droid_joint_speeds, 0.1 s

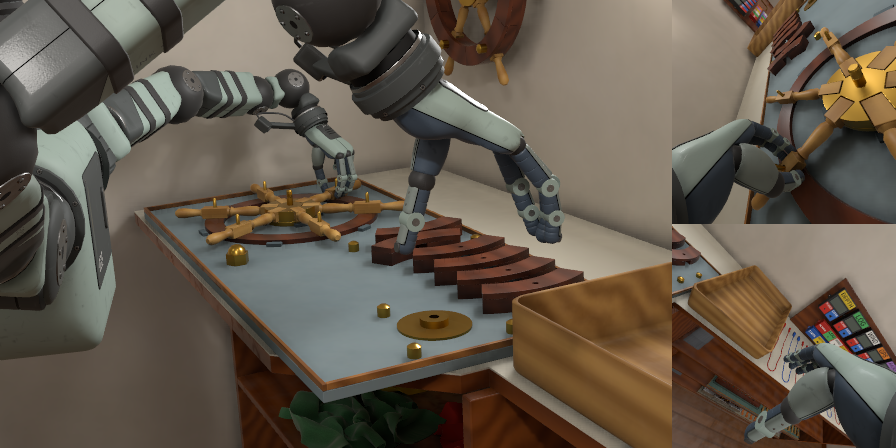R joints 170 65 45 95 83 -19 -68, 441 -409 241, 0 1 -100, 100 7 0, 81, tips 13 -10 103, 18 89 104, 3 90 105, -11 90 102. L joints 116 63 8 31 -32 -80 -70, 463 598 36, -2 -2 -100, -71 71 0, 19, tips 11 -22 104, 19 -54 105, 5 -54 105, -9 -36 47. Torso joints 628. Base. Camera 267 -1051 438, 11 96 -27, 99 -14 -7

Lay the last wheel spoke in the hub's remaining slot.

[0.00, 0.01, 0.00, 0.00, 0.00, 0.00, -0.01, 0.00, 0.000, 0.000, 0.000, 0.000, 0.000, 0.000, 0.000, 0.000, 0.000, 0.000, 0.000, 0.000, 0.65, -0.08, -0.70, 0.35, -0.56, 0.14, 0.60, 0.52, -0.001, 0.027, 0.002, 0.000, -0.038, -0.001, 0.000, -0.039, 0.000, 0.000, 0.000, 0.010, 0.001, 0.000, 0.000, 0.00]
